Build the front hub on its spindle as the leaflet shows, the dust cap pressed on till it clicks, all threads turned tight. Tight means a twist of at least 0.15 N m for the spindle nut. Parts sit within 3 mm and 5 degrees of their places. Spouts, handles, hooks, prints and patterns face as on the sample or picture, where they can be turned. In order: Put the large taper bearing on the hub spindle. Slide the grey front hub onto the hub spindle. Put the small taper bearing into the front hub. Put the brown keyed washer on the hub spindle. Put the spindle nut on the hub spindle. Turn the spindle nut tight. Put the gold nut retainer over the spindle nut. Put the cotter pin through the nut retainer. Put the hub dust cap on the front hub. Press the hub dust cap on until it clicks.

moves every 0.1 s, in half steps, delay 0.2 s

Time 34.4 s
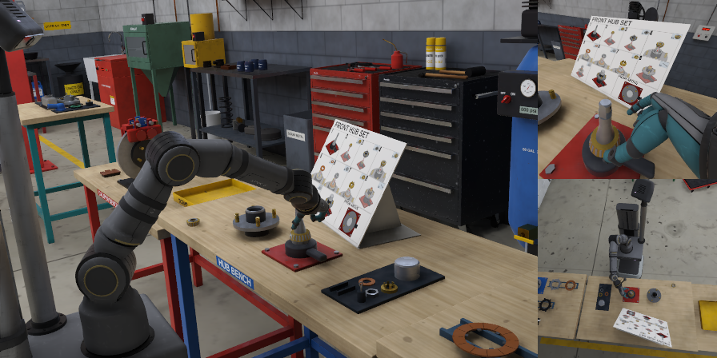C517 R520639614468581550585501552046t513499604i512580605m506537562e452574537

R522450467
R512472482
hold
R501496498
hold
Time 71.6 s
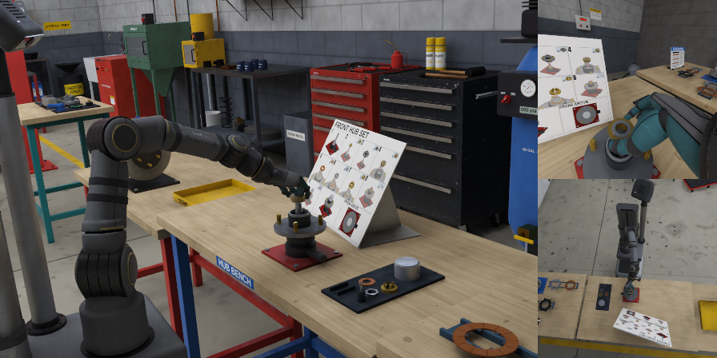C517 R514624620529579554588500452025t513513605i513563605m505538553e421566554

R501512498
R501512498
R501512498
R501512498
R501512498
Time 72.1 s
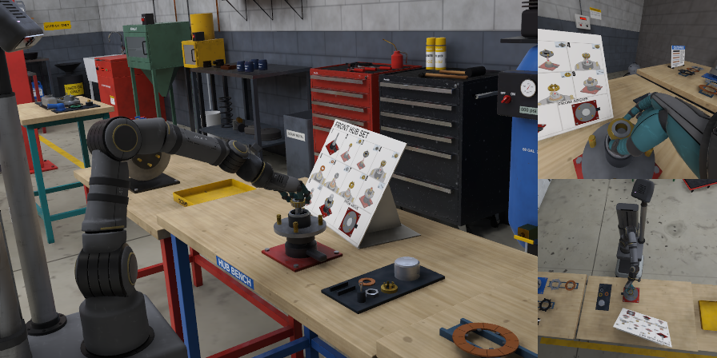C517 R514627620529579554588500452025t513513605i513563605m505538553e421566555

R501514498
R501514498
R501514498
R500512500
R500512500
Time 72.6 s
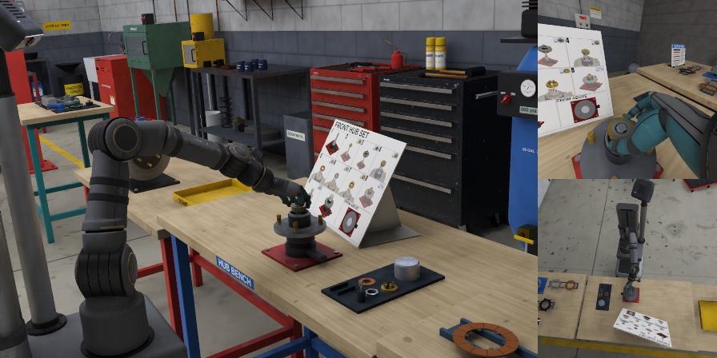C517 R514630620529579554588500452025t513513605i513563605m505538553e421567557

R500512500
R501512498t500511498
R501514498
R501498498
hold
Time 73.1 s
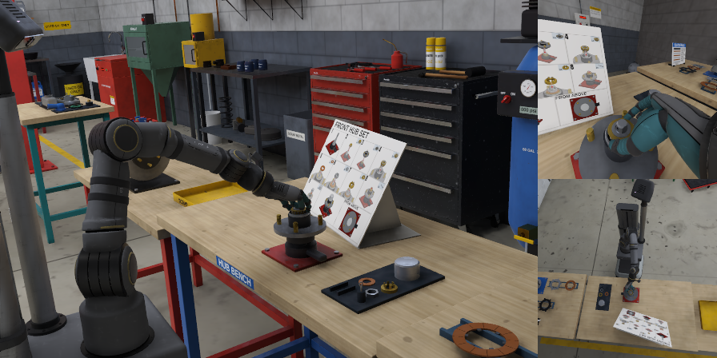C517 R514633619529579554588500452025t513513605i513564605m505538553e420567558

R502496501
hold
hold
hold
hold
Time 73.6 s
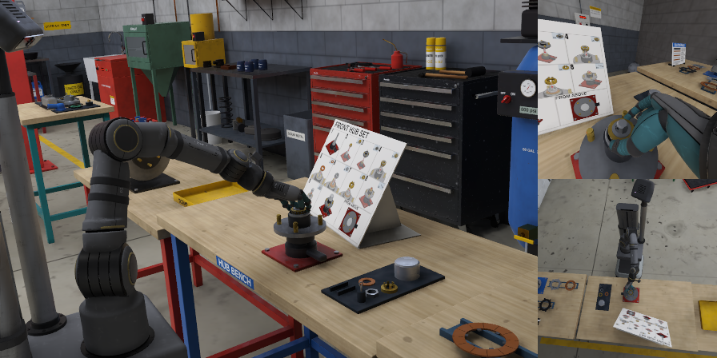C517 R514632620529579554588500452025t512513604i513564605m505538553e420567558

Rt501509499i501492499
R501500498t500500501i500502501m500500502
Rt501490502i500516501m500499505
Rt501481500i500521499m500499507
Rt501482499m500499507
Rt500486497i500512497m500500505
hold
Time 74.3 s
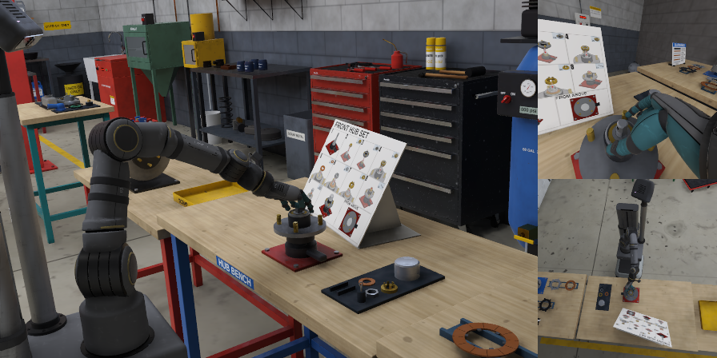C517 R514632620529579554588500452041t513503606i512577606m505537558e420567558

hold
hold
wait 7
R501480498
R502460497t500507501i500492501
R508446488494490501500t500510499i500487495
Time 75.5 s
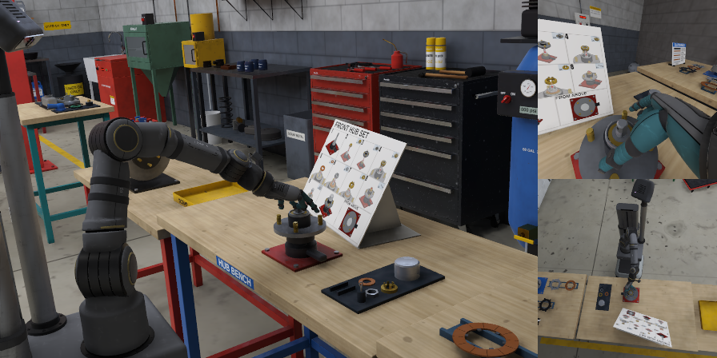C517 R514632620529579554588500452061t513490603i512589604m505537562e420567558

R517450478490480501500t500514493i500484489
R528472465487468501500t500513487i501488487
R532498459484462502500t500510488i500497494
R534518455483460501500t499503494i500498497
R537524455483458501500t499500500
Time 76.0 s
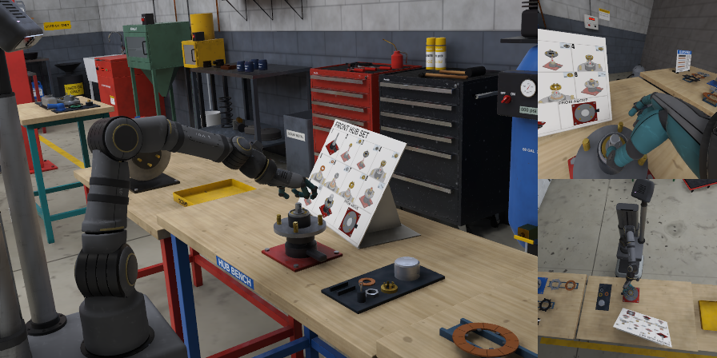C517 R516624617524581553592498461036t513505598i513571595m505537562e422565552

R537526455483458501500t500502501i501495498m500500499
R537526455482456502500t500501499i500501500m499500500
R535526454482456502500i500501500m500500501
R535524454483456501500t500500498m500500501
R535524454483456501500
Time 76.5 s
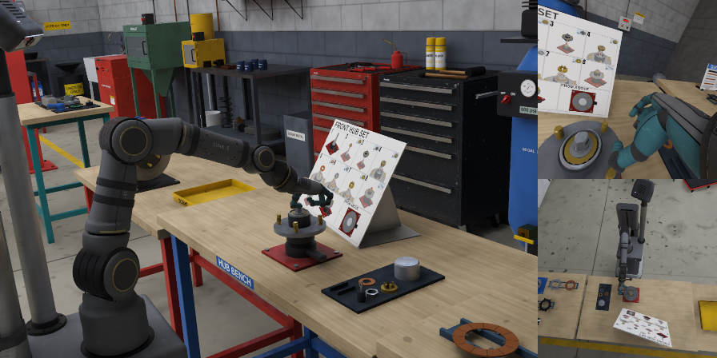C517 R523629607507588547600497491030t513510592i513567591m505537562e429565547

R535526454482456498500
R534526455483456496500m500500499
R534526455483456496500
R534526455484456495500
R534526455484458492500
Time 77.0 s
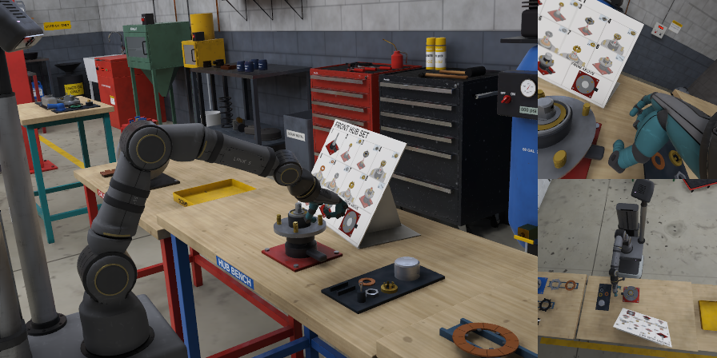C517 R530635597494594535597497524030t513510591i513569592m505537563e440568542

R533526454485458490500
R531528456485458490500
R531528456486456488500
R531528456486456488500
R531528456486458488500
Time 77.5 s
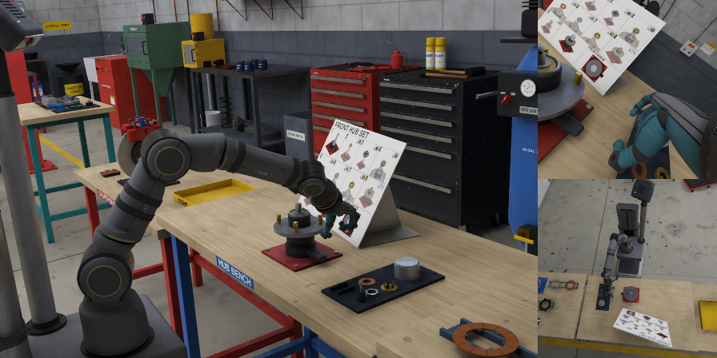C517 R537641587490597521585497553030t513510591i513569592m505537562e450572538

R531528456486458488500
R531528456488458490500
R531528456488458490500
R529530459488460490500
R524536463488464490500
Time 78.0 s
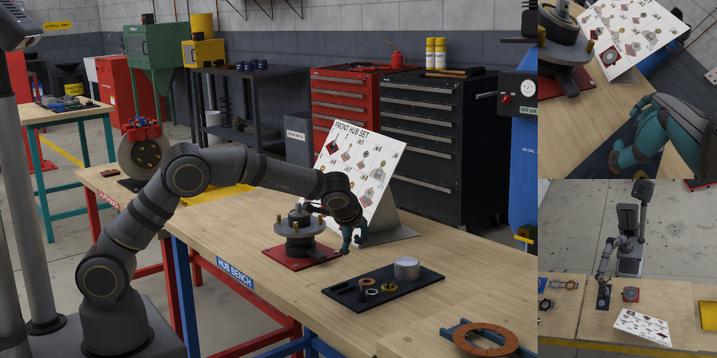C517 R544647578494599508563497578030t513510591i513569592m505537562e459580533

R518540473491474492500
R511540483496484495500
R504528493
hold
hold
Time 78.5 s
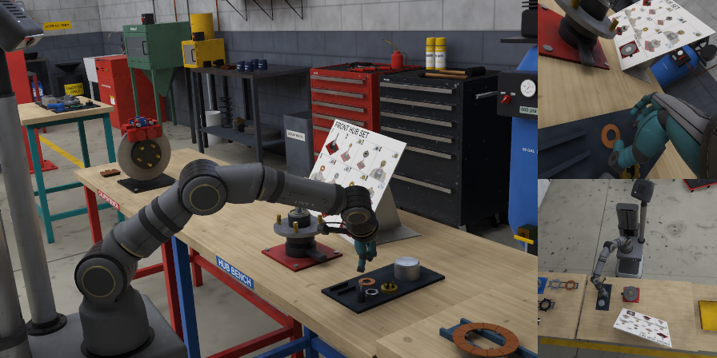C517 R549655570500600500542500591030t513510591i513569592m505537562e466588530

hold
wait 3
R500502500
R500506500
R500510500
R500512500
